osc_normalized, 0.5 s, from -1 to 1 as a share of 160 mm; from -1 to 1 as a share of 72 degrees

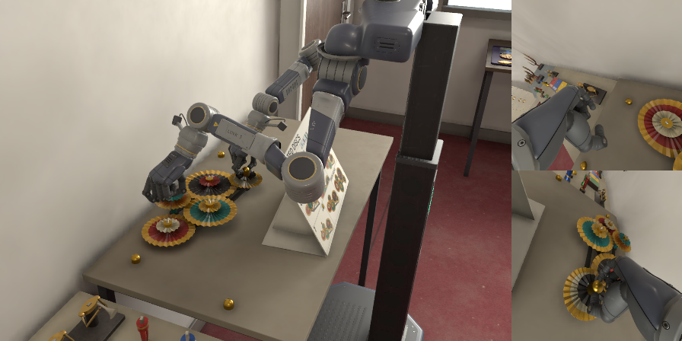R 417 54 863, 0 1 -100, 35 94 0, 13, tips 17 28 106, 17 66 108, 7 45 63, -10 43 56, -22 42 50. L 443 480 1004, -1 0 -100, -54 -84 0, 19, tips 16 -23 107, 17 -71 108, 6 -43 74, -10 -40 66, -21 -39 59. Base. Camera -201 1402 1735, 34 -79 -50, -92 -40 0

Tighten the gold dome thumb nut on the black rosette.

[0.006, 0.006, -0.001, -0.006, -0.006, 0.446, 0.60, -0.001, -0.024, 0.001, -0.004, 0.019, 0.001, 0.000, -0.011, 0.030, 0.001, -0.014, 0.026, -0.002, -0.006, 0.019, 0.000, 0.001, 0.000, 0.000, 0.000, 0.000, 0.60, 0.000, 0.000, 0.000, 0.000, 0.000, 0.000, 0.000, 0.000, 0.000, 0.000, 0.000, 0.000, 0.000, 0.000, 0.000, 0.000, 0.000, 0.000]
